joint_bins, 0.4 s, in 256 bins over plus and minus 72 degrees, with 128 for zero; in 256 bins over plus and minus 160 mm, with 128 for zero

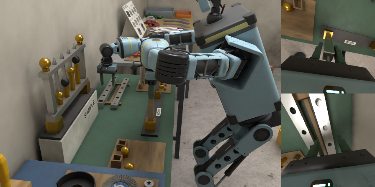R joints 104 9 -80 35 75 -85 -64, 677 -166 62, 0 -1 -100, 100 1 0, 58. L joints 134 52 -104 133 -83 83 -100, 372 202 189, 1 0 -100, 1 -100 0, 37. Torso joints 407. Base. Camera 264 1279 718, 13 -89 -44, -99 -15 0

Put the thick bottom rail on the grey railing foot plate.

123 125 128 122 126 134 125 42 136 128 137 125 142 137 125 86 128 128 128 128
